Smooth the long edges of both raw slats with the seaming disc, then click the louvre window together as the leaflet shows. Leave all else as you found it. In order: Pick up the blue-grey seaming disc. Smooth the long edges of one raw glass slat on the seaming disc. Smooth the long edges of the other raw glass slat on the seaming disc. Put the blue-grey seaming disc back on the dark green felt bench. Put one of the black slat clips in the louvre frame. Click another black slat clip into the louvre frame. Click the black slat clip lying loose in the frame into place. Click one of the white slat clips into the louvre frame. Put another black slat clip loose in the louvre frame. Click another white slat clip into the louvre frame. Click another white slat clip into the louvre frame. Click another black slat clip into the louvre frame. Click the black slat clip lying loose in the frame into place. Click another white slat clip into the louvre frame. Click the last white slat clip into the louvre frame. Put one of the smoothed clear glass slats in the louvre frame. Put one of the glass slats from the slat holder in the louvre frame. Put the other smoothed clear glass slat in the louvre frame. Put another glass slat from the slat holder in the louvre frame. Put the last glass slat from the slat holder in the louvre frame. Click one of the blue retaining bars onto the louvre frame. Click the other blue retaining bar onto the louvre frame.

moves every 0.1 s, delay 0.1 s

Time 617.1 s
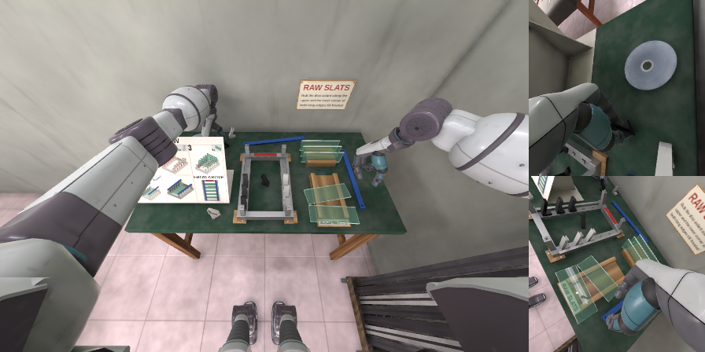C555 R589632339521590463456543579024t521527653i523588655m508554593e664563254 L437669425552585506562458566000t521457652i527431655m509446580e418583330 E500554

hold
hold
hold
L504489497500508500500
L507478493500515500500
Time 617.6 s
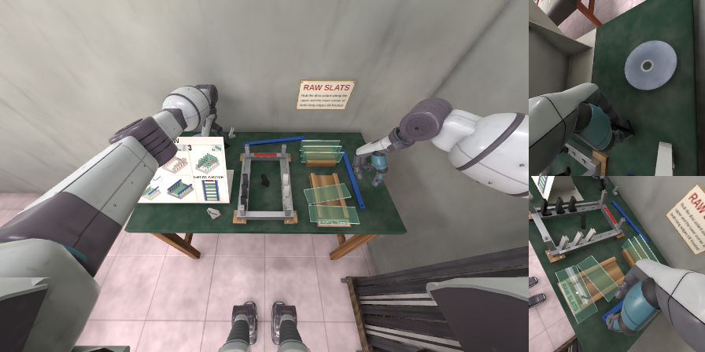C555 R589632339521590463456543579024t521527653i523588655m508554593e664563253 L437668424552585504564458564000t521457652i527431655m509445580e417583329 E500554

L509476491500519500500
L508484489500520500500t505481494i501519492m500499499
L510490489500520500500
L509490490500520500500e488495498
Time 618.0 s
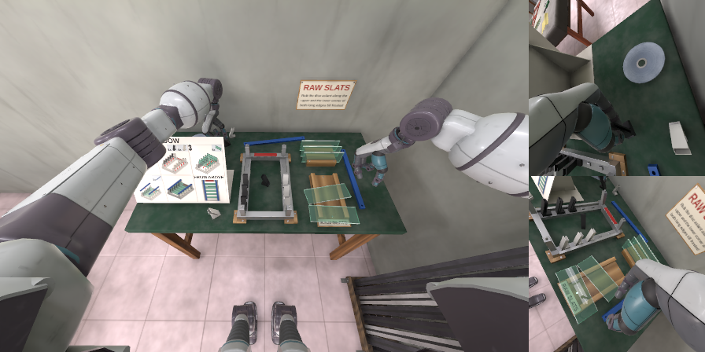C555 R589632339521590463456543579024t521527653i523588655m508554593e664563254 L441661420551586490580458544000t522457652i527431655m509444579e410583328 E500554

L510491490499520500500e490494499
L510491490499520499500e491495499
L511493488499519499500
L511491489500519500500
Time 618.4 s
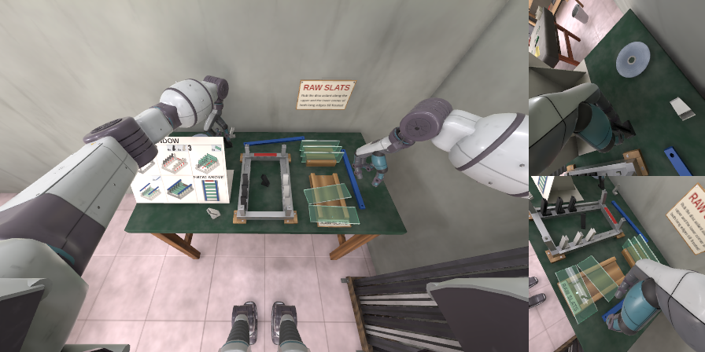C555 R589632339521590463456543579024t521527653i523588655m508554593e664563253 L445657415546585475589458520000t522457653i527431655m509444579e405581327 E500554

L511493488500519500500
L512495487500520500500
L512496487500520500500
L512496488499520499500t506480494i501519492
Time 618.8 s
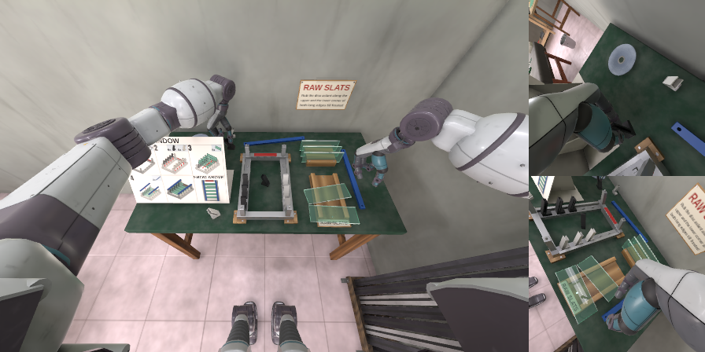C555 R589632339521590463456543579024t521527653i523588655m508554593e664563253 L449655409537586464591459495000t522457653i527431655m509444579e402581326 E500554

L512497487499519499500
L513498486499519500500
L513499486500519500500e493495499
L513499487500519500500
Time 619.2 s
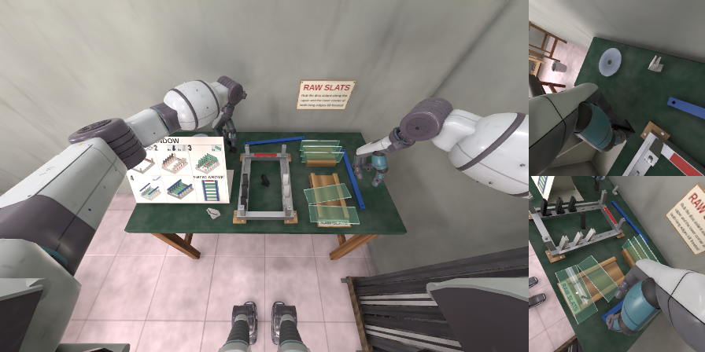C555 R589632339521590463456543579024t521527653i523588655m508554593e664563253 L454654404526585455586458471000t523458653i524430655m509444579e400580325 E500554

L512499487500520499500
L513500486499520499500
L512500485500519500500
L513500486500519500500
